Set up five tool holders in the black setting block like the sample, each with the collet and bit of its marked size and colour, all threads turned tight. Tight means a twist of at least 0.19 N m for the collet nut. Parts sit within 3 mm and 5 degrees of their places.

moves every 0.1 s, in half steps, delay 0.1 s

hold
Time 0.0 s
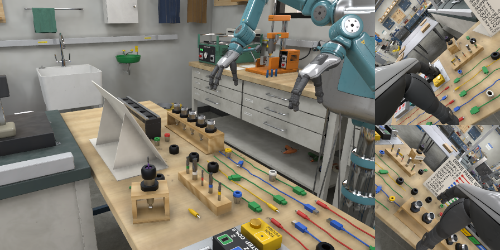C519 R537564559500600500416500446096t515488623i524605624m506606625e589465613 L583556459500600500584500554096t515512623i524395624m506394625e653556449

hold
Li501500500
Li502500500m501500500
Lm502500500
Li502500500
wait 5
Ri501500500
Ri502500500m501500500
Rm502500500
Rm502500500
hold
Ri501500500
hold
hold
Re503506506
Re507516513
Re510524519
Re512528521
Re514532523
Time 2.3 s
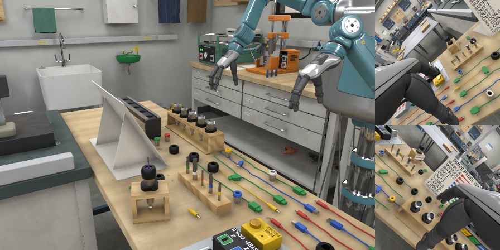C519 R537564559500600500416500446096t515488623i524605624m506606625e590468615 L583556459500600500584500554096t515512623i524395624m506394625e653556449

Re514530521
Re512530519
Re512530517
Re512530517
Re513530515
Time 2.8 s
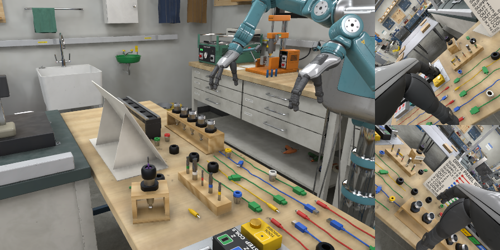C519 R537564559500600500416500446096t515488623i524605624m506606625e594476621 L583556459500600500584500554096t515512623i524395624m506394625e653556449

Re511528513
Re509526511
Re509526511
Re511526511
Re507524507
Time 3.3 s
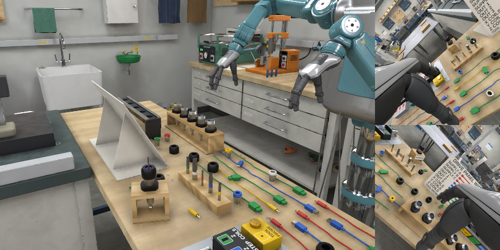C519 R537564559500600500416500446096t515488623i524605624m506606625e597485625 L583556459500600500584500554096t515512623i524395624m506394625e653556449

Re507522507
Re507520507
Re507522507
Re506520505
Re506520505
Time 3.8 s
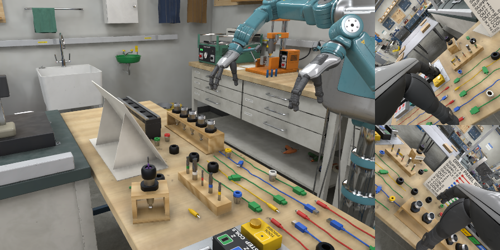C519 R537564559500600500416500446096t515488623i524605624m506606625e598490626 L583556459500600500584500554096t515512623i524395624m506394625e653556449

Re506522505
R501498490t500503501i500493501m500496500 L502498496500502500500t500497501i500507501m500504500
R504492464t500509501i500487501m500491500 L512494483500510500500t500491501i500512501m500509500e507502473
R507486432500498500500t500511501i500486501m500488500 L523488468500518500500t500489501i500514501m500512500e514504455
R512478403t500512500i500488500m500488500 L533484451500526500500t500488500i500512500m500512500e522502440
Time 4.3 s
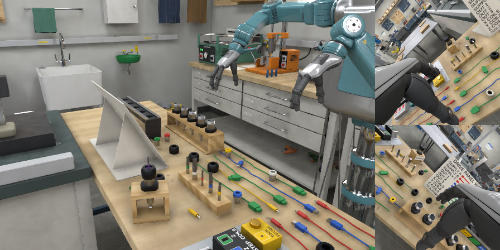C519 R537563554500600500416500446090t515494624i524595626m506600625e595495625 L585555457500600500587500550090t515506624i524404626m506400625e654556444

R519474387500498500500t500511500i500489500m500488500 L540480444500532500500t500489500i500511500m500512500e530496421
R526470380500498500500t500512500i500489500m500488500 L544476438500536500500t500488500i500511500m500512500e538486401
R530470380500498500500t500514500i500489500m500488500 L547474434500538500500t500486500i500511500m500512500e545478394
R534472381500496500500t500512500i500490500m500488500 L549476432500538498500t500488500i500510500m500512500e555470395
R540472383t500510500i500495500m500490500 L549478432500538498500t500490500i500505500m500507500e564462398
